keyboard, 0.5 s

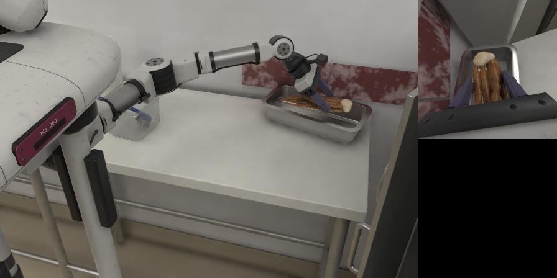R 348 679 1153, 68 73 -13, -32 14 -94, 64. Camera 788, -1 58 82, 100 2 0

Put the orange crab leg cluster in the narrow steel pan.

> d3 f1 w22 e8 x5
